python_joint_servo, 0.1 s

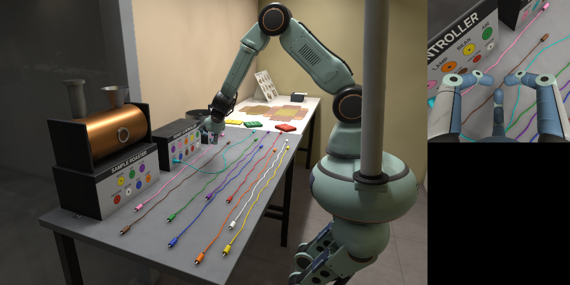R joints -3 32 114 84 -28 77, 551 -89 113, 46 -44 -77, -88 -33 -34, 20, tips 0 -18 133, 16 9 132, -16 9 132. Torso joints 287. Base. Camera 4 1033 534, 40 -85 -34, -91 -42 -1
arm.servo_j([-0.047, 0.567, 1.984, 1.468, -0.488, 1.347])
arm.gripper.move(0.020)
arm.move_thumb(0.000, -0.018, 0.133)
arm.move_index(0.016, 0.009, 0.132)
arm.move_middle(-0.016, 0.009, 0.132)
torso.move(0.287)
base.move(0.000, 0.000, 0.000)

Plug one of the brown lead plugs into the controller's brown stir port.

arm.servo_j([-0.021, 0.583, 1.962, 1.519, -0.508, 1.435])
arm.move_index(0.017, 0.010, 0.132)
